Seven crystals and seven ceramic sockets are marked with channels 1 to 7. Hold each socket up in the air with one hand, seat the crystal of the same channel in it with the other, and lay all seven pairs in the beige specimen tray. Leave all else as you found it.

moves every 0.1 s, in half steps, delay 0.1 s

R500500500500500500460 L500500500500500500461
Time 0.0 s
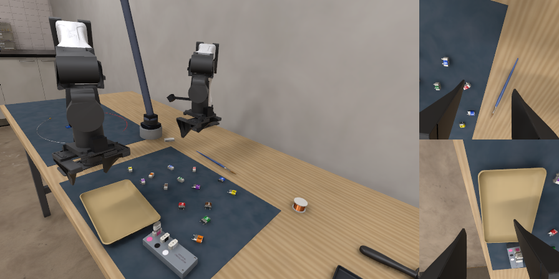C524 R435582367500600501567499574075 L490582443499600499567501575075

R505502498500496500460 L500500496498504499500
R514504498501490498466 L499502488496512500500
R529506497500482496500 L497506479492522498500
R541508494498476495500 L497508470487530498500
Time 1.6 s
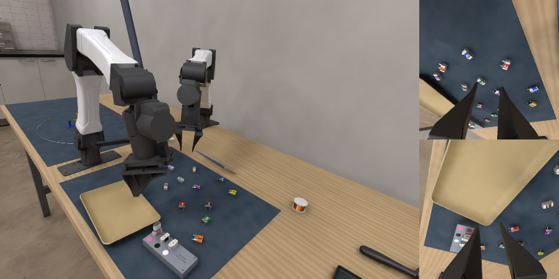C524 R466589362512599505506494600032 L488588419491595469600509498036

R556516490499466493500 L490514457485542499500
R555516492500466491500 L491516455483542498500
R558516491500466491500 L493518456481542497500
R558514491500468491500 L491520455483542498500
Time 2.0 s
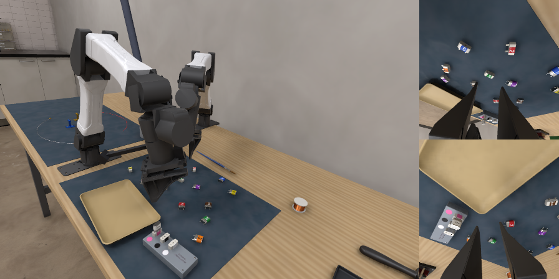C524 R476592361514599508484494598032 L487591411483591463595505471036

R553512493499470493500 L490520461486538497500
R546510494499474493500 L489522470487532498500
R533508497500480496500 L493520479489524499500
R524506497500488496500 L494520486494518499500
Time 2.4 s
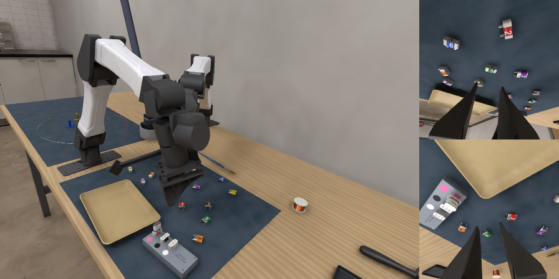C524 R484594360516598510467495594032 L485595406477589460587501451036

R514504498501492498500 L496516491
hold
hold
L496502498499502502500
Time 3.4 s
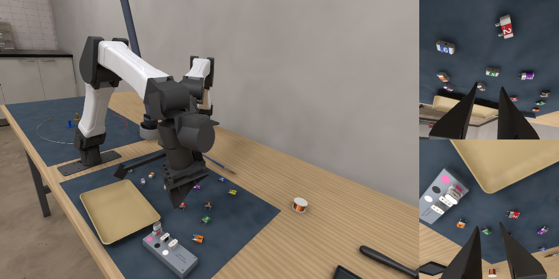C524 R486594359517598511464496593032 L483598405474589462585502447036

L486534506
L489536504503502504500
L495534502
L496528500
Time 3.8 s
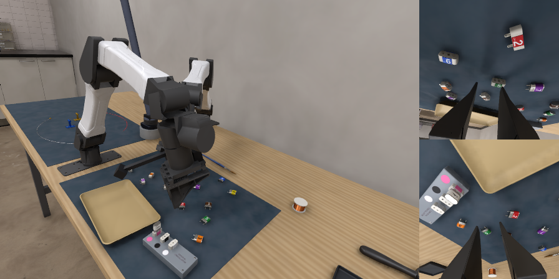C524 R486594359517598511464496593032 L482603406472589464584504446036

L496524500502500501500
L498524499502500501464
L498524499
hold
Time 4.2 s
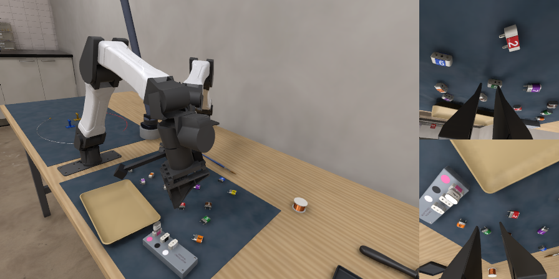C524 R486594359517598511464496593032 L484604405475589461585501447001

hold
hold
R508500502501496498500 L490500506504500506500
R517502502504492497500 L491478504500498509500
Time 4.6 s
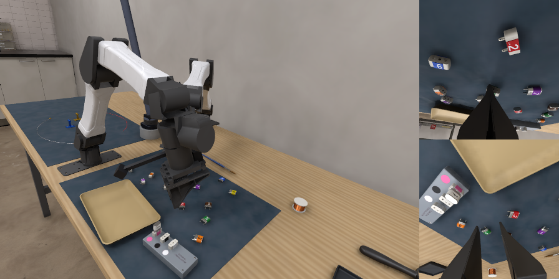C524 R486594359517598511464496593032 L482605405473589463584503446000

R531502500504486496500 L496458500497492514500
R542502501504480496500 L498444495495484520500
R548502502505476494500 L503448490495478524500
R550504503508474493500 L507458486495474529500
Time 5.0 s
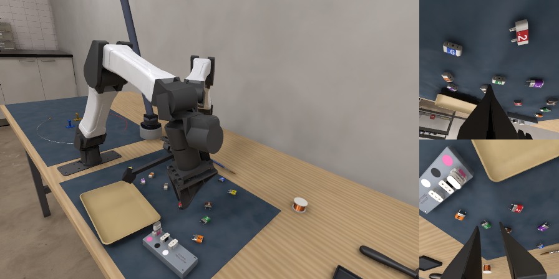C524 R493594359518597516454494588032 L482597405467585458588511453000

R547506504506474492500 L510468485494474530500
R544508506506478492500 L513474488494474530500
R539510506504480493500 L513476491491476531500
R535512506504482493500 L514480489491478531500
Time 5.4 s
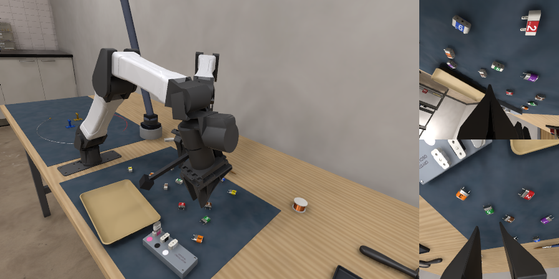C524 R500596360519596523441493580032 L485592403460576449591527468000

R533514506504484493500 L514482489492480529500
R530514506504486493500 L513486493492484525500
R524514505501488494500 L509490496495488520500
R517514502500492496500 L506492496495492513500
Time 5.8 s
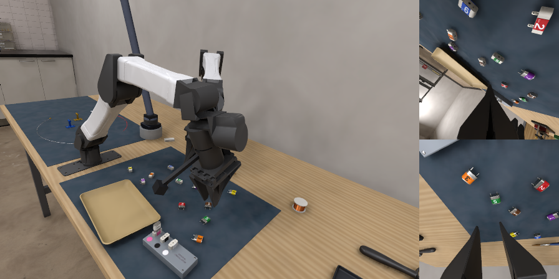C524 R505599362519595526434492575032 L487590401455567441589540477000

R512510499500496496500 L504494497
R510502498500498496500 L500494500498498504500
hold
hold
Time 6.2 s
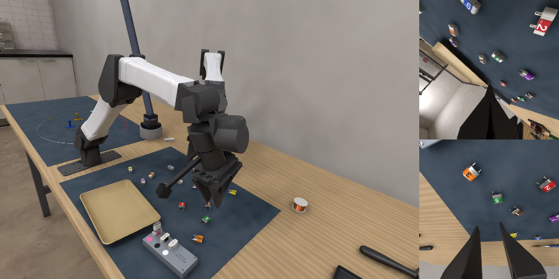C524 R506600362519594527433492574032 L488590401454565440588542478000

hold
R505504498499498497500
R503504499497496496500 L498494499499500502536
R502504501497496496500
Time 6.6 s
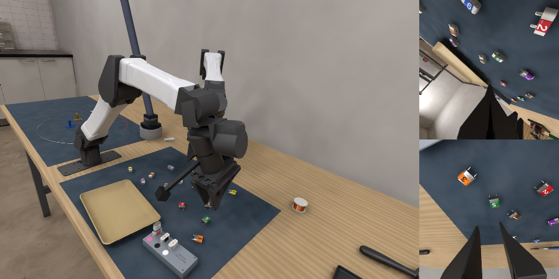C524 R507600361521594526432495573032 L488590401454565440588542478008

R498504504497496496500
R498502504497494496500
R501498503496494496500
R499502502496496496500
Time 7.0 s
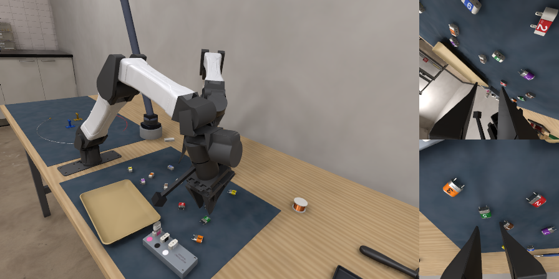C524 R507600361523594524430499571032 L488590401454565440588542478036

R497504501
hold
hold
R497506501501498503500
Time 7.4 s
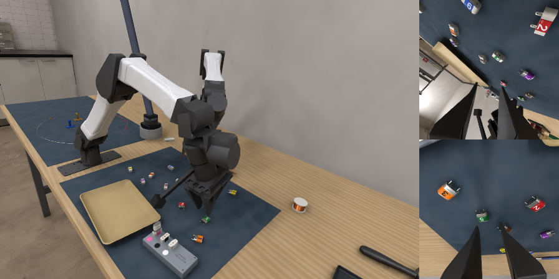C524 R507601362524594524430500571032 L488590401454565440588542478036

R498514499501498503500
R498516499501498503500
R501514498501498503500
R502512496
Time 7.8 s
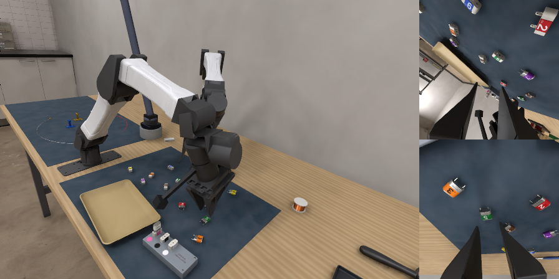C524 R506603362522594525429498570032 L488590401454565440588542478036

R498510499 L498496499
R500506500
hold
hold
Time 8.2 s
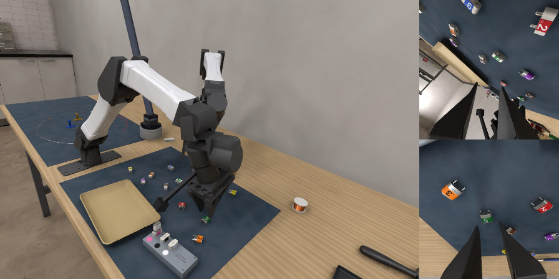C524 R506604362522594525429498570032 L488590401454565440588542478036

hold
R502510496499498502500
R503516495500498504500
R503520495
R504520496
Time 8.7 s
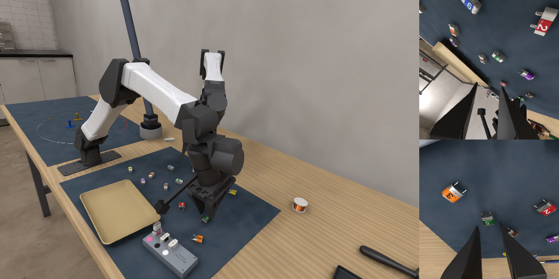C524 R507606361520595526429496570032 L488590401454565440588542478036

R504518497
hold
R501506498
R501506498499498502467
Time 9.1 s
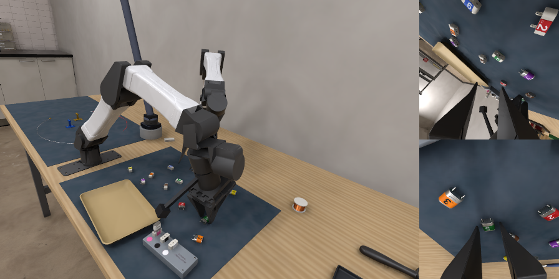C524 R507608361520595526428496570032 L488590401454565440588542478036

R501506498
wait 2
R502500496
R499480497497498496500 L498498499499502497500
R496460498496498494500 L496500498501504494500
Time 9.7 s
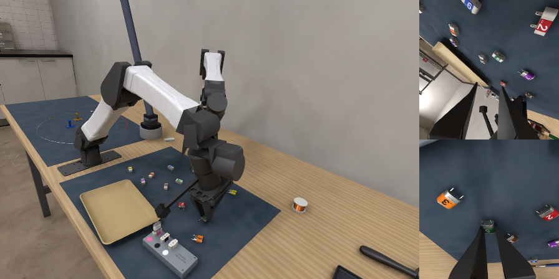C524 R507608361519595526428495570018 L488590401454565440588542478036

R495454497497498492500 L496504498504506488500
R490464497499498493500 L495510502505508485500
R487476498499498493500 L494514504505510482500
R486482502501498494500 L495514502505510480500
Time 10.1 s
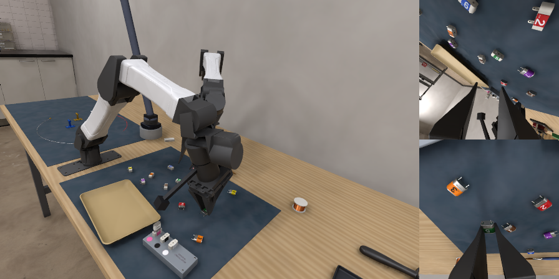C524 R506601361523594525428500569018 L487590401456568442590537476036

R487488503502498492500 L496514500506510479500
R488490501502496492500 L497514501506510479500
R487490498500496491500 L497514501506510479500
R486488497500498491500 L497514501506510479500
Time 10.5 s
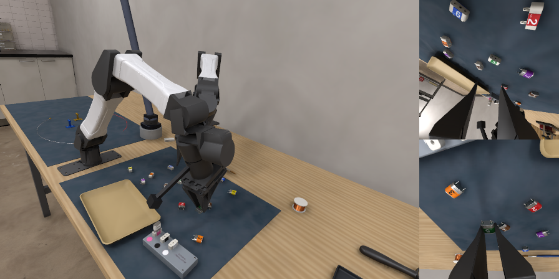C524 R503599360527593525427503568018 L486593401462576448592525470036

R486488497499498488500 L496514500506512479500
R484490496499496488500 L495516502506512479500
R482490495500496487500 L495516502506510479500
R480492495500496487500 L496514503506510479500
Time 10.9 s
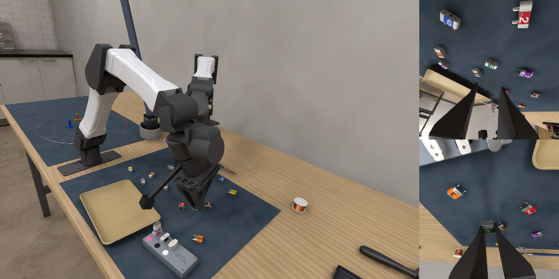C524 R500597360533591525426509567018 L485595401469583453592514464036

R480492495499496484500 L497512501507510481500
R478494495498496481500 L497512501505508485500
R473496495497494479500 L499510502504506488500
R469500495498494477500 L501508503
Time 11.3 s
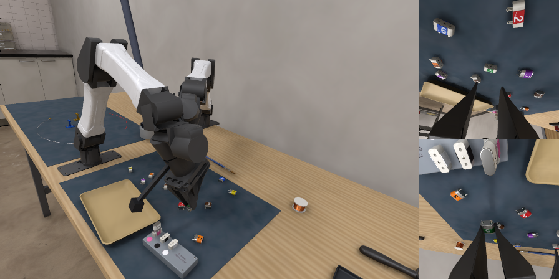C524 R496596359542587525426517565018 L484597401476587457591505459036

R470502494500494478500 L501506503
R474502494499494479500
R481500493498496486500
R489498495498498490500 L500504500501500498500
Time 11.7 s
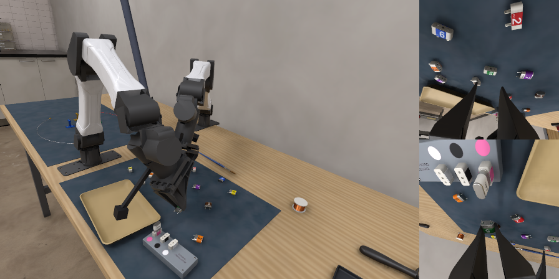C524 R491597357552581526427527563018 L484597401477588458591504459036

R496496496499498493500
R501496498
L502502501501500498500
hold
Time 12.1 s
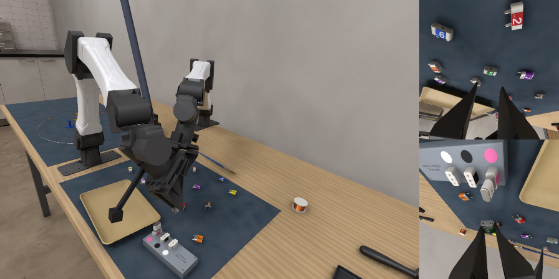C524 R490597357554580526427529562018 L484598401477588458591504459036

L502504501
L500518500504502500500
L500532500507504499500
L499542502
L497542501
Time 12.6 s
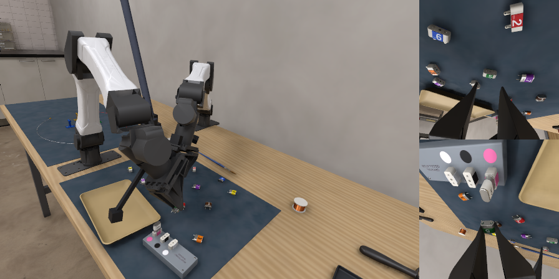C524 R490597357554580526427529562018 L484601401477589460591504458036

L498534499503502499500
L498522499
L498512499500502500500
L498506499500502500464
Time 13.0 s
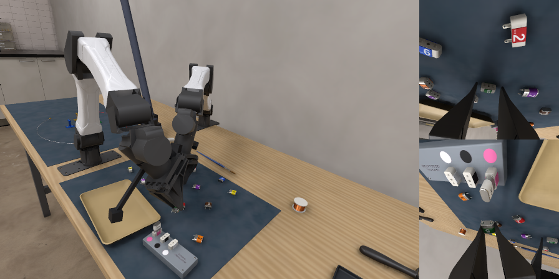C524 R490597357554580526427529562018 L484606401477589462590505457036

hold
hold
hold
R502496501 L500502500499500502500
R497492505497496492500 L503484499497500505500
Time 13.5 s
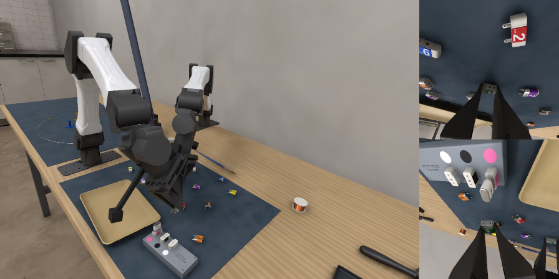C524 R490597357554580526427529562018 L484606401477589461590505457021

R491488509496494487500 L504462500496498512500
R485480517493490479500 L505442503497496523500
R481474524491486473500 L507430504499492533500
R477468531490484470500 L508432506500490540500
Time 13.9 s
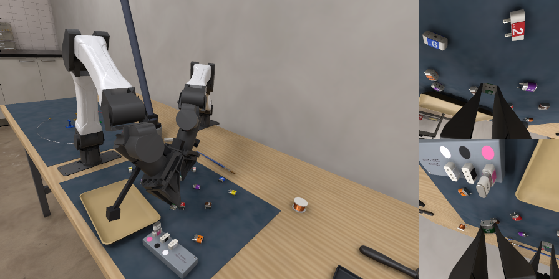C524 R487595359560576525428538558018 L485599401469586460590513459021

R475466537489484468500 L506436510501490543500
R477466542489484468500 L507442513502490544500
R479466546491484469500 L509448513504488545500
R481466551494484468500 L508450511507488544500
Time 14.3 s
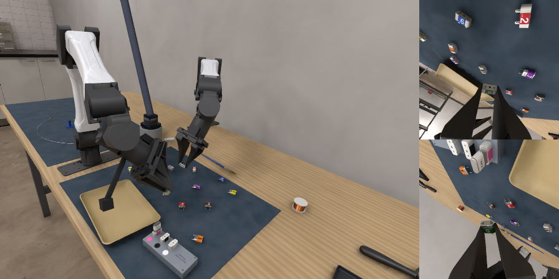C524 R483590365570566527431554549018 L487589402453577458587534464021

R481466555497486465500 L508452506507490544500
R484466563498488463500 L509452505507490544500
R487464570500488464500 L508454506509490545500
R493462571496484464500 L508456506507488544500
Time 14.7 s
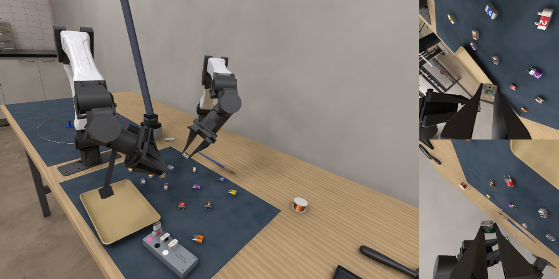C524 R480584376582548532442570542018 L489580404434562457574561474021

R497464568492482467500 L508454506505488543500
R499470560485482468500 L509456509502488544500
R502472553479482467500 L510456512502488544500
R507474548476482468500 L510458512502490544500
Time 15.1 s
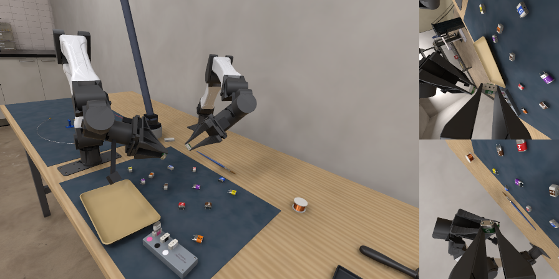C524 R479578388587533538454582535018 L490573406423543453556581482021

R511474546475482469500 L508460511503490542500
R509474549480484472500 L506466510503490539500
R506474555486486475500 L505470512503492535500
R508476555489486477500 L504474511503494530500
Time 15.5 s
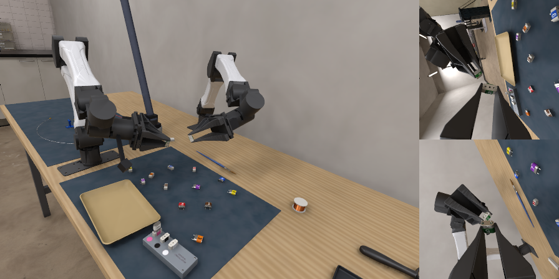C524 R481574396588522543468593517018 L492567407418523448535593487021

R509478554493488479500 L501476512502494528500
R512480551495488479500 L501480512501494525500
R516480548495490479500 L500480513501496525500
R519480547495492479500 L499480511502496523500
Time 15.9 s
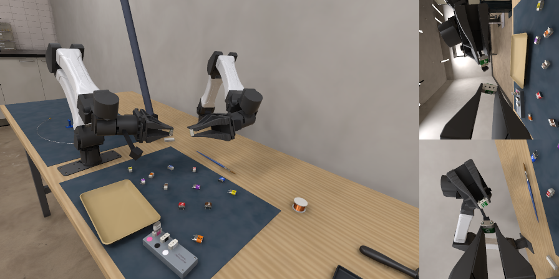C524 R483570406586512549480597510018 L493563408418509444518598490021

R520480548493492479500 L496478512502496523500
R525480548494492481500 L496478512502494523500
R528484546494492481500 L496482512502494523500
R528486537496492482500 L494488512503494521500
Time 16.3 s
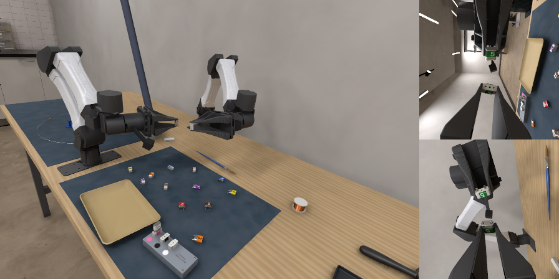C524 R486567414584505553491599506018 L492560410419499441505599491021

R527492527496494487500 L490492515502496519500
R521494513497498492500 L487496512500496513500
R516496504498500495500 L487500509500498509500
hold
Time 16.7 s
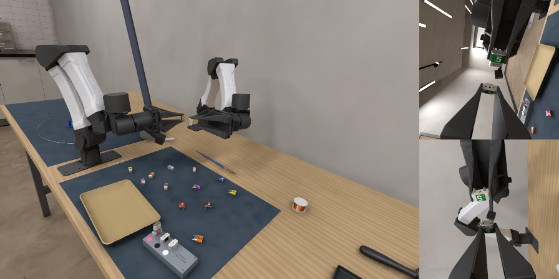C524 R491566420582499557499600503018 L490558413421489439493599492021

R506496496 L496500503
hold
hold
R510498494497504496500
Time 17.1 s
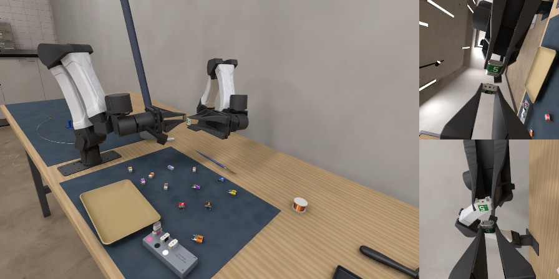C524 R492565420582499557500600503018 L489558413422489439492599492021

R517498488497506496500
R518496487
R511494488
hold
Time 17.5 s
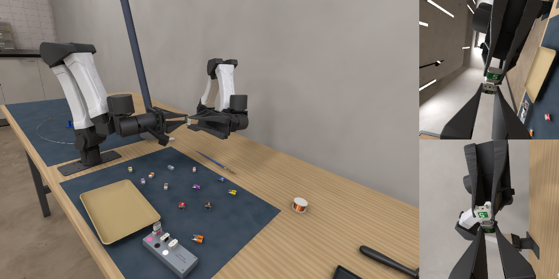C524 R495566418583499555500600503018 L489558413422489439492599492021

R502494496
hold
hold
R501496498498502499500
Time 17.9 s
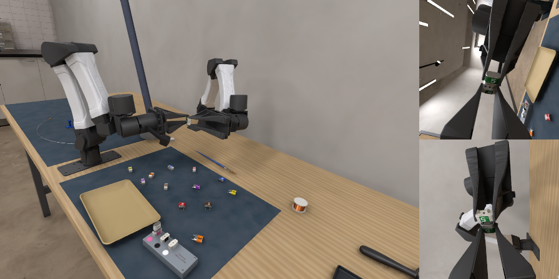C524 R495566417584498555500600502018 L489558413422489439492599492021

R500496496496504498500
R502496487496506498500 L498500504500502500500
R504494484498506499500 L496500507499504497500
R503496486 L495500506
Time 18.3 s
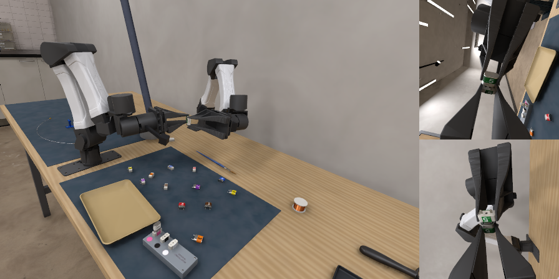C524 R495565416584499553501600501018 L489558413421489439492599492021

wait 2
L496500507500504500500
hold
R505498491501506498500
hold
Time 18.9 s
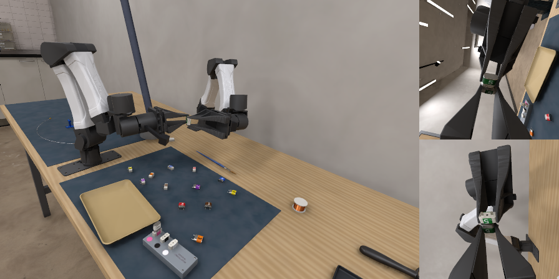C524 R495565416584499554501600501018 L489558414421489439492599492021

R503498490
R502498492 L497500505
R500498500500502500500 L499500502500502500500
R498498508500500500500 L501498498500498500500
